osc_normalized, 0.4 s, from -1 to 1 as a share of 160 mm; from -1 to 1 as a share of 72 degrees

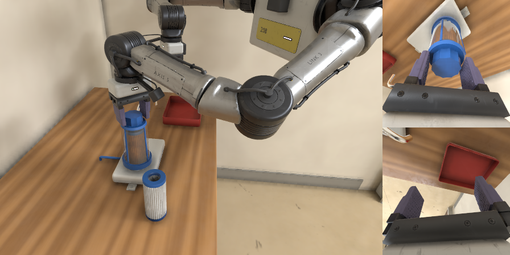R 409 -122 223, 0 0 -100, 0 -100 0, 94. L 587 96 194, 0 0 -100, 96 26 0, 57. Base. Camera 673 683 529, -34 -77 -54, -93 38 4

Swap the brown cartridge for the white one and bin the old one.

[0.000, 0.000, 0.000, 0.000, 0.000, 0.000, -1.00, 0.002, 0.005, -0.025, 0.001, 0.000, -0.368, -0.22, 0.000, 0.000, 0.000]
